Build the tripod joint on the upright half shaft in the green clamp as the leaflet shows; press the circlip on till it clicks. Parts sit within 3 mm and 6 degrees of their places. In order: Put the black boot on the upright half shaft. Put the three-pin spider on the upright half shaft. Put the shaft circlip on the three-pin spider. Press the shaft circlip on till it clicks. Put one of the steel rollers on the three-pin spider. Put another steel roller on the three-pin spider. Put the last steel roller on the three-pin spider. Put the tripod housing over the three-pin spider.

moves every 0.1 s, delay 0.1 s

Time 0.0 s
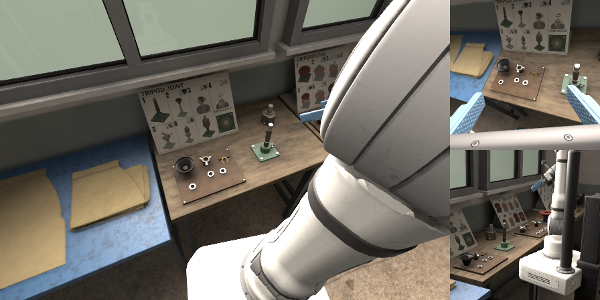C550 R558583351437564544569521569110e529515268

hold
R492505502500499501500
R481513504501497503500
R468522507501496505500
R459528509502495507500
R454531510503495507500
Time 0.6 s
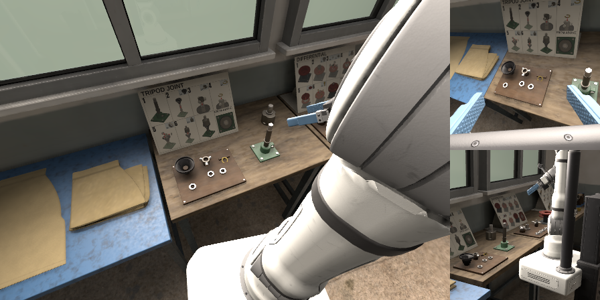C550 R545593354430558541563524574110e531515269

R453532510503496506500
R453533510503498505500
R454533510503498504500
R454534510503498502500
R455534511503498500500
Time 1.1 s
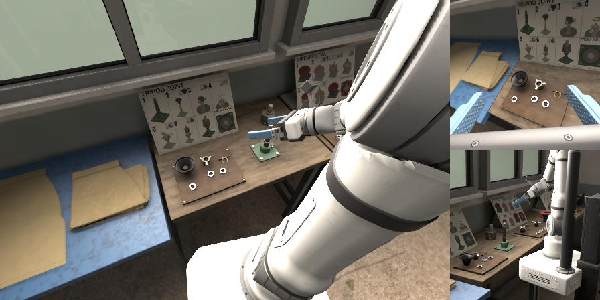C550 R523608359424551540558525577110e535515275

R455534510502498498500
R455534510502497497500
R455535510502496495500
R455536510501496493500
R456536510501495491500
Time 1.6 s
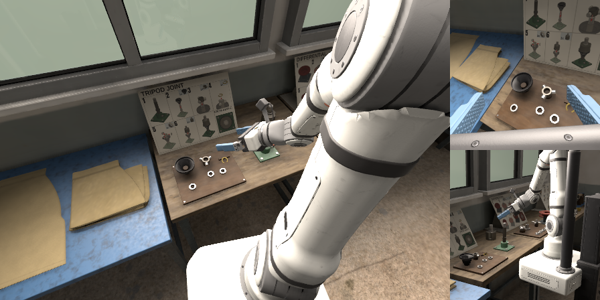C550 R500626365426555538555519581110e535517290

R456535510502495490500
R456535511502494490500
R456536510502494490500
R456537510501493490500
R457537510501493491500
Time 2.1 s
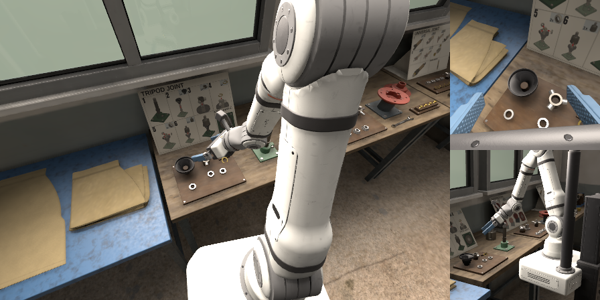C550 R478644370433567532549508587110e525523308

R459539510501494491500
R462542509500495490500
R471541507500496490500
R482536505499498491500
R492524502500500494500
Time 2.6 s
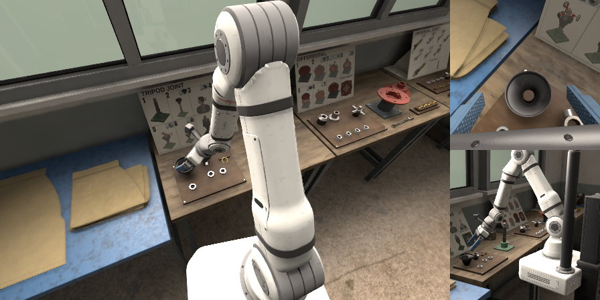C551 R462664374442577526542501591110e510533324

R497511501500500497500
hold
hold
hold
R496507502
